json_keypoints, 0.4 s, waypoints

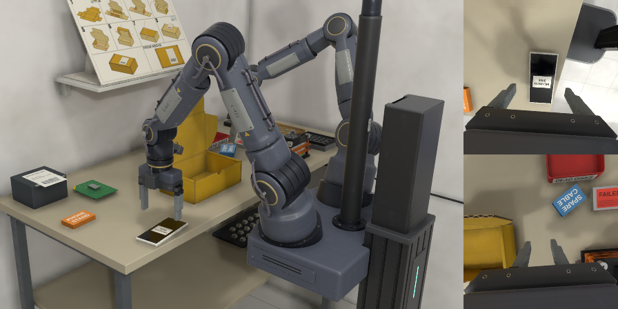R 522 -221 973, 26 0 -97, 1 -100 0, 40. L 378 284 928, 0 0 -100, -99 -12 0, 100. Base. Camera -617 1252 1604, 58 -74 -35, -78 -62 2
{"right": {"points": [490.7, -221.1, 1088.8, 521.5, -190.7, 972.9, 522.1, -250.6, 972.9]}, "left": {"points": [377.6, 284.2, 1048.0, 318.2, 277.2, 927.8, 437.7, 291.6, 928.1]}, "base": [0.0, 0.0, 0.000]}

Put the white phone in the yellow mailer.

{"right": {"points": [490.6, -221.1, 1088.7, 521.4, -190.8, 972.8, 522.0, -250.7, 972.8]}, "left": {"points": [377.0, 281.8, 992.7, 324.9, 275.1, 872.6, 429.4, 288.7, 872.7]}, "base": [0.0, -0.1, 0.000]}
